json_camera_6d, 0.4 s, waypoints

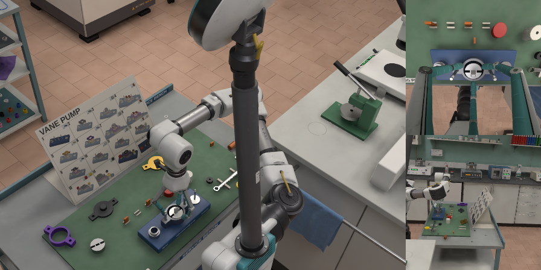R -88 247 1561, -5 70 71, 95 -19 25, 53, tips 0 -36 199, 26 15 198, -28 16 199. Camera 1375, 5 -70 -72
{"arm": {"position": [-0.088, 0.247, 1.561], "rotation": [-0.311, -0.690, 0.654, 0.949, -0.192, 0.250], "gripper": 0.053, "thumb": [0.000, -0.036, 0.199], "index": [0.026, 0.015, 0.198], "middle": [-0.028, 0.016, 0.199]}}

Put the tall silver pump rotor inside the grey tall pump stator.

{"arm": {"position": [-0.087, 0.231, 1.545], "rotation": [-0.312, -0.691, 0.653, 0.949, -0.194, 0.249], "gripper": 0.057, "thumb": [0.000, -0.032, 0.200], "index": [0.031, 0.018, 0.200], "middle": [-0.028, 0.016, 0.200]}}
